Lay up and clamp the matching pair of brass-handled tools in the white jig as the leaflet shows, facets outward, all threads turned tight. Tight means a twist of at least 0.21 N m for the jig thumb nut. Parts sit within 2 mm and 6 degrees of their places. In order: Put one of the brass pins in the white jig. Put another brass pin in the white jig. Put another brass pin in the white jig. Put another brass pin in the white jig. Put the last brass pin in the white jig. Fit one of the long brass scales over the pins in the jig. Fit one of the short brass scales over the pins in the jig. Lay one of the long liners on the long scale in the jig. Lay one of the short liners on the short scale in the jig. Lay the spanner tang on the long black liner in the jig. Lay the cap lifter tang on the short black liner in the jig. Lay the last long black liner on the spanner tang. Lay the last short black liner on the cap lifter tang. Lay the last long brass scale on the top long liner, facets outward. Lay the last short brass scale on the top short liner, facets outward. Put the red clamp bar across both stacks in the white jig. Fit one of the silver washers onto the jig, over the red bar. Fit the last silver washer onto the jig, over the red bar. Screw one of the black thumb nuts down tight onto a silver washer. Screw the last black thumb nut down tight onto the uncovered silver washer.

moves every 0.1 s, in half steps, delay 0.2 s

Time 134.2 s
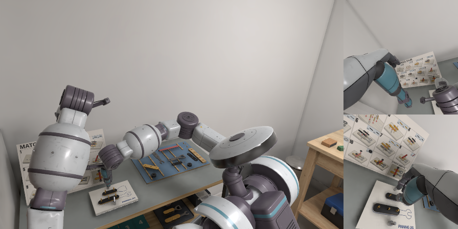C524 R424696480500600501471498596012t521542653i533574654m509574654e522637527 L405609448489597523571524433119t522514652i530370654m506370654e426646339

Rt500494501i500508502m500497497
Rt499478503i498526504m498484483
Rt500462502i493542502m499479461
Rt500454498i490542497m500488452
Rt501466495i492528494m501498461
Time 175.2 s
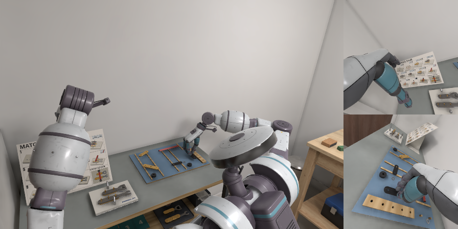C524 R535708573501600500406501467000t521549653i534568655m509565653e668659560 L405609448489597523571524433119t522514652i530370654m506370654e426646339

R488442489500506500500
R466430469500516500500e480470506
R442438447500526500500
R427462430500532500500
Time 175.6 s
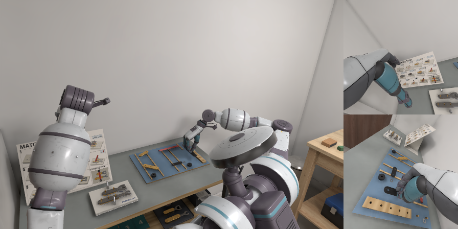C524 R534699572501600500405500470000t521549653i534568655m509565653e666656560 L405609448489597523571524433119t522514652i530370654m506370654e426646339

R419484421501536502500
R416496421501538502500e437464521
R415500419501538502500e426454521
R415500419501536502500e414456522
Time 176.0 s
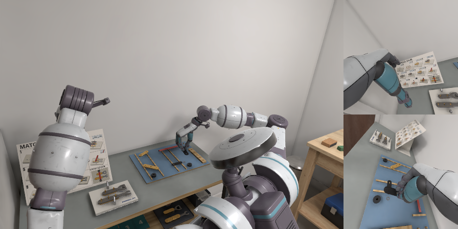C524 R519692557501600500400501494000t521549653i534568655m509565653e655649564 L405609448489597523571524433119t522514652i530370654m506370654e425646339

R417502418499536503500e402454518
R415500419499538503500e391452515
R415498419501538502500e379450511
R417500418501538502500e363450502
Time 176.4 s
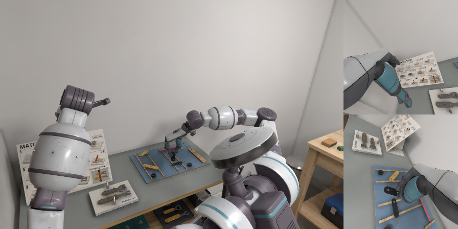C524 R501692540501600499402501521000t521549653i534568655m509565653e634639568 L405609448489597523571524433119t522514652i530370654m506370654e426646339

R417500418501538502500e358450493
R415500419499538503500e353450482
R415500419499538503500e351450472
R416500421501538502500e348452459
